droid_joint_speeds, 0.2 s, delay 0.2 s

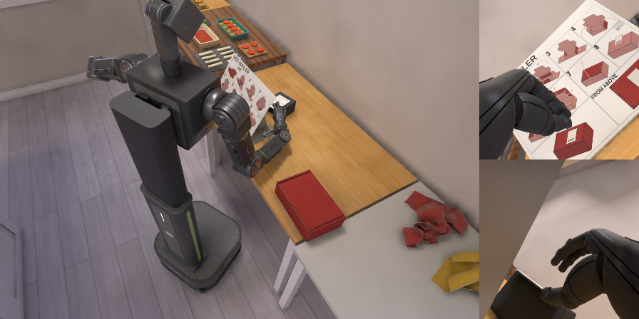R joints 6 6 1 73 124 -44 -118, 569 -127 916, 73 52 -44, 36 26 90, 30, tips 13 18 105, 20 61 105, 5 61 105, -8 34 55, -18 33 50. L joints -10 72 -31 134 -8 -16 59, 382 169 980, 38 -32 -87, -67 56 -50, 0, tips 13 -34 105, 17 -43 106, 3 -42 106, -10 -43 102, -23 -44 92. Torso joints 829. Base. Camera -488 -622 1884, 53 36 -77, 57 -82 1

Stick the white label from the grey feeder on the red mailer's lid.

[0.26, -0.10, 0.04, -0.42, 0.01, -0.09, -0.19, 0.62, 0.000, 0.000, 0.000, 0.000, 0.000, 0.000, 0.000, 0.000, 0.000, 0.000, 0.000, 0.000, 0.000, 0.000, 0.000, -0.01, 0.00, 0.01, 0.00, 0.00, 0.00, 0.00, 1.00, -0.005, 0.048, 0.024, 0.005, -0.026, 0.012, -0.004, -0.012, 0.005, 0.000, 0.000, 0.000, 0.000, 0.000, 0.000, 0.000, 0.000, 0.000, 0.00]
